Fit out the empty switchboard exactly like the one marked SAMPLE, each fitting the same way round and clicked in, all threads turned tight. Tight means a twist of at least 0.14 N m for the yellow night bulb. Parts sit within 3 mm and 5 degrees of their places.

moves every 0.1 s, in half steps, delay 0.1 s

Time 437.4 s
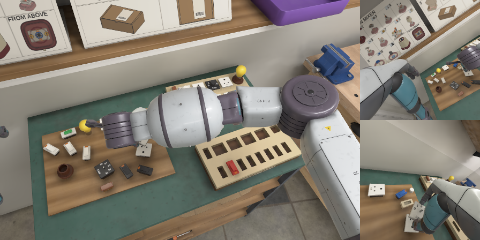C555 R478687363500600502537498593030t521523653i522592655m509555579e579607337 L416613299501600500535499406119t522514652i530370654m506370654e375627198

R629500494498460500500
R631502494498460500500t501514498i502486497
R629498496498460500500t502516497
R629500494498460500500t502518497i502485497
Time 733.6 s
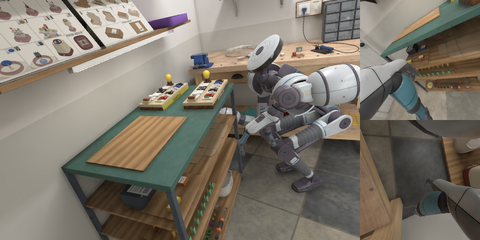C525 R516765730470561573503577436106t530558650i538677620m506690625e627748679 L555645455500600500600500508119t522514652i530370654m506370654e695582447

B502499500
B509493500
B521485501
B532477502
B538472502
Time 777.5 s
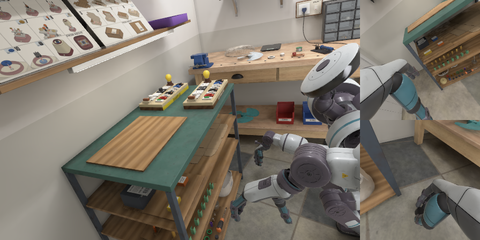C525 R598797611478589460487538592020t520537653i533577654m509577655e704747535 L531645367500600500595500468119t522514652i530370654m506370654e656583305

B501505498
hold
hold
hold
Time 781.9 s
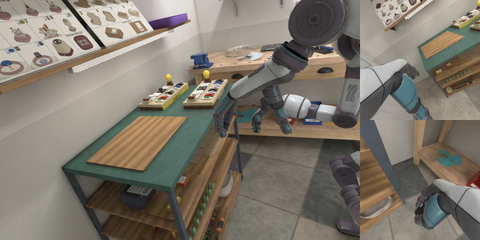C525 R597717609477589461488538592020t520537653i533577654m509577655e701672531 L529565366499600500595501467119t522514652i530370654m506370654e648514292

R500456500e497460500 L500456500e497466497
R500456500e497460500 L500456500e497466497
R500456500e496460498 L500458500e497466497
R500458500499500498500e496460498 L500458500e496466495
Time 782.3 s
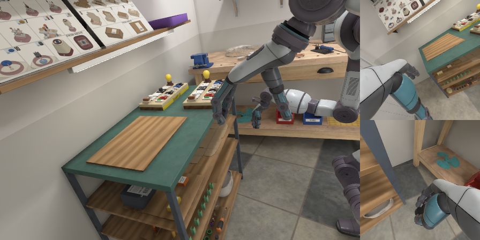C525 R597709609477589461488538592020t520537653i533577654m509577655e700663531 L529557366499600500595501467119t522514652i530370654m506370654e648507291

R502462499e496460498 L500462500e495466497
R503468500e499460496 L500468500e495468497
R503476500e498466494 L500476500e495472497
R502482499e499476496 L500482500e496480498
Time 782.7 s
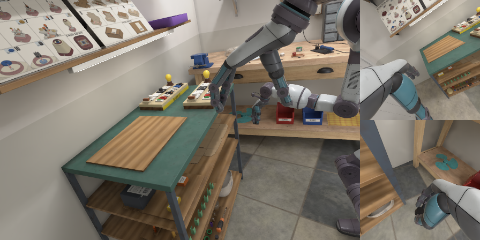C525 R597700609478589460488538592020t520537653i533577654m509577655e700654530 L529548366499600500595501467119t522514652i530370654m506370654e647500290

R502490499e499488496 L500488500499500498500e497488500
Re499496498 L500494500
R500498500
hold
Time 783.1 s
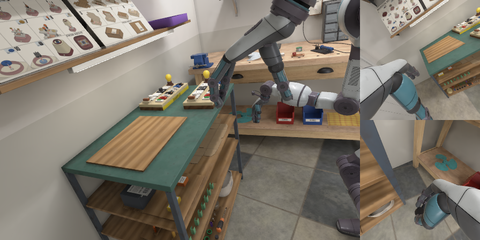C525 R598697609478589460489538592020t520537653i533577654m509577655e699651529 L529545366500600500595500467119t522514652i530370654m506370654e646497290

L500498500
hold
hold
R497484497500496500500e514494517
R496468493501492502500e531488536
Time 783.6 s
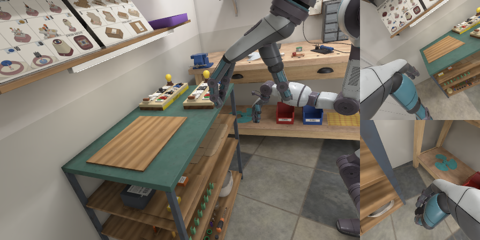C525 R598697609478589460488538592020t520537653i533577654m509577655e700651529 L529545366500600500595500467119t522514652i530370654m506370654e646497290

R494452490504486502500e533488538
R493440485503484503500e522490528
R488426484504480505500
R487418482505478506500
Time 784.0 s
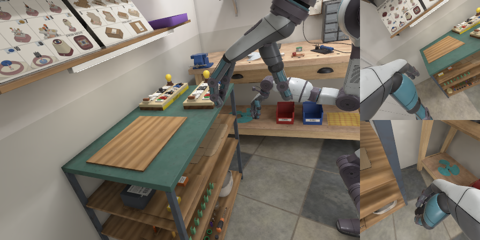C525 R596686606481590460478535591020t520537653i533577654m509577655e705649536 L529545366500600500595500467119t522514652i530370654m506370654e646497290

R486416478505476506500
R485414476504476505500
R484414479505478506500
R484414479505478506500
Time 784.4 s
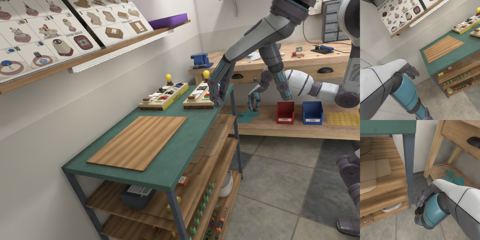C525 R594668601484591462462530587020t520537653i533577654m509577655e707647541 L529545366500600500595500467119t522514652i530370654m506370654e646497290

R483416478505478506500
R483418478507478508500
R482418479507478508500
R482420479507478508500
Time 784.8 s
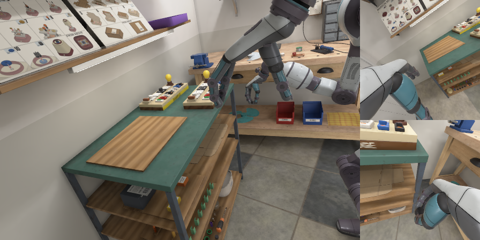C525 R590650596485593465447522582020t520537653i533577654m509577655e706645548 L529545366500600500595500467119t522514652i530370654m506370654e646497290

R482422479507478508500
R482422479507480508500
R480422477507480508500
R480424477508480509500
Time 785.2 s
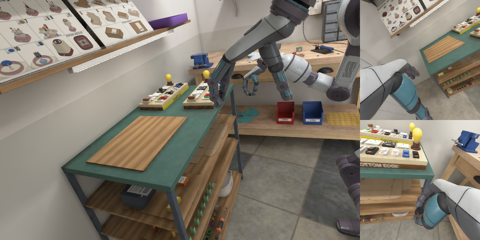C525 R587635592486594468435515574020t520537653i533577654m509577655e703642555 L529545366500600500595500467119t522514652i530370654m506370654e646497290

R479424479506480510500
R477424480506480510500
R473420481508482512500
R467416484510482515500
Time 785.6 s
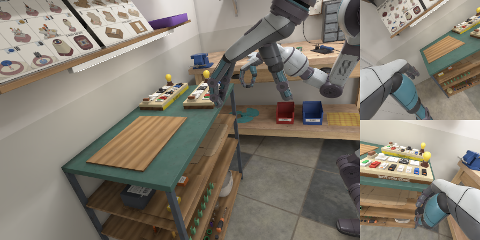C525 R582617587483595472423505563020t520537653i533577654m509577655e698638563 L529545366500600500595500467119t522514652i530370654m506370654e646497290

R460414484512482516500
R454414487510482518500e443482529
R448416492509482519500
R445422495509484519500
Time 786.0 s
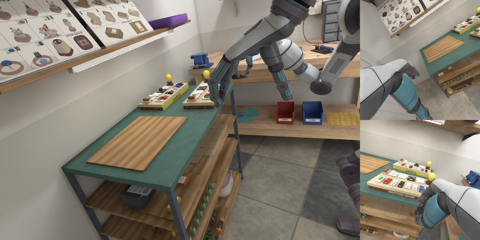C525 R574601584477595477416492554020t520537653i533577654m509577655e688634570 L529545366500600499595500467119t522514652i530370654m506370654e646497290

R441432496507484518500
R439442497506484516500
R438458498503484513500
R438474501502486509500
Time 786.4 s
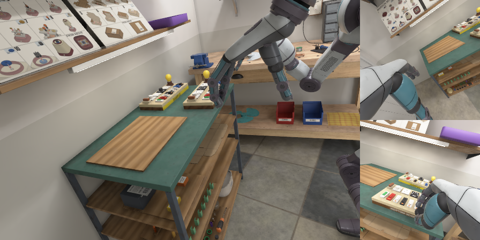C525 R559584583467592479411478541020t520537653i533577654m509577655e675629576 L529545366500600499595500467119t522514652i530370654m506370654e646497290

R433490502503486500500e445478510
R427502508506484492500e439466518
R420512509511482482500e431450531
R417516511517482477500e424438534
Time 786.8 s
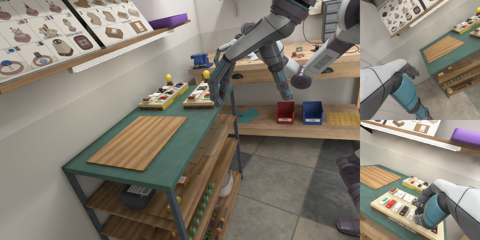C525 R545583584473594479407479529020t520537653i533577654m509577655e663623580 L529545366500600499595500467119t522514652i530370654m506370654e646496290

R417518511519484476500
R420520511519486476500
R428524512519490479500
R435524511515494484500
